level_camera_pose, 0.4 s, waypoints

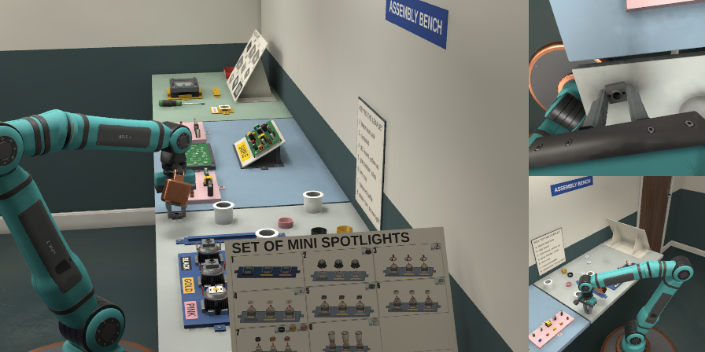R -259 843 2124, 0 100 0, 97 0 26, 29. Base. Camera 858, 0 33 95, 100 1 0
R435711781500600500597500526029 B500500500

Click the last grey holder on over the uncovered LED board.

R436704779500600500596500527021
